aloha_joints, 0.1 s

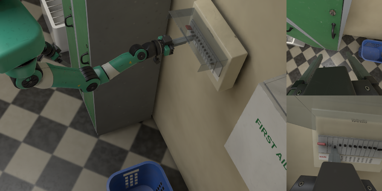R joints 6 40 63 -29 -17 28, 689 -310 1413, 97 -25 -3, -25 -97 0, 0. L joints 0 -6 78 0 -43 0, 328 200 984, 48 0 -88, 0 -100 0, 80. Torso joints 613. Base. Camera -218 -1012 2702, 37 39 -84, 79 -61 6
[0.001, -0.109, 1.358, 0.001, -0.750, -0.002, 1.00, 0.109, 0.702, 1.105, -0.503, -0.303, 0.488, 0.00, 0.613, 0.000, 0.000, 0.000]

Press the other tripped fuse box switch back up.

[0.001, -0.108, 1.356, 0.001, -0.748, -0.001, 1.00, 0.110, 0.703, 1.108, -0.502, -0.303, 0.487, 0.00, 0.613, 0.000, 0.000, 0.000]
